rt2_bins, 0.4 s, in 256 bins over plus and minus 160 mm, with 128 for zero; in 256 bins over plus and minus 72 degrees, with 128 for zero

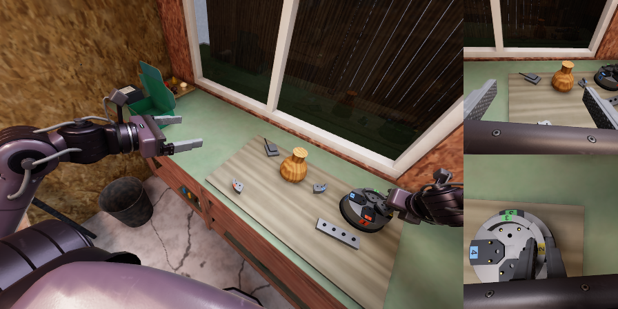R 556 -347 115, 50 -11 -86, -20 -98 0, 11. L 421 270 337, 79 -53 -31, -55 -84 3, 110. Base. Camera 128 29 638, 63 25 -74, 37 -93 0

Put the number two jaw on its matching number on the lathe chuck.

0 128 130 125 128 128 128 255 128 128 128 128 128 128 0 128 128 128
